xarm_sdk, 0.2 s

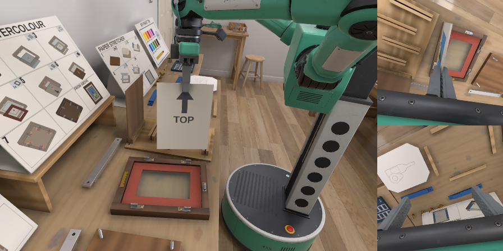R 578 9 1109, 0 0 -100, 0 100 0, 110. L 440 503 1067, -6 14 -99, -40 90 15, 2. Base. Camera 253 1063 1316, 24 -81 -54, -94 -33 7
right.set_servo_cartesian([578.0, 8.7, 1109.3, -179.9, -0.1, 180.0])
right.set_gripper_position(850)
left.set_servo_cartesian([439.6, 503.0, 1066.8, 171.2, -0.1, -155.9])
left.set_gripper_position(12)
base.move(0.0, 0.0, 0.0)

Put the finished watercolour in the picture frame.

right.set_servo_cartesian([578.0, 8.6, 1109.2, -179.8, -0.1, 180.0])
left.set_servo_cartesian([435.7, 537.7, 1060.9, 168.8, 0.0, -137.6])
left.set_gripper_position(0)
base.move(0.0, -0.2, 0.0)
